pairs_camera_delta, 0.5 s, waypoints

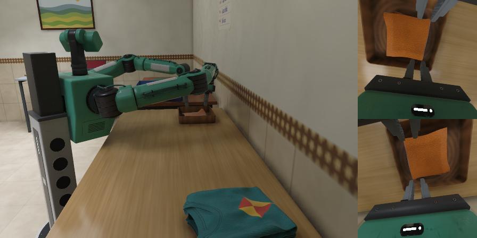R 162 -97 1627, -9 95 30, -4 -31 95, 17. L 48 -92 1624, 12 95 29, 4 29 -96, 17. Base. Camera 497, -2 -96 -29

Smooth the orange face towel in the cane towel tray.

R: position x=-6 y=+32 z=+14 rotation rx=+0.0 ry=+0.0 rz=-0.1 grip=-7 | L: position x=+6 y=+32 z=+11 rotation rx=+0.2 ry=+0.1 rz=-0.2 grip=-7 | base forward=+0 left=+0 turn_left=+0.1
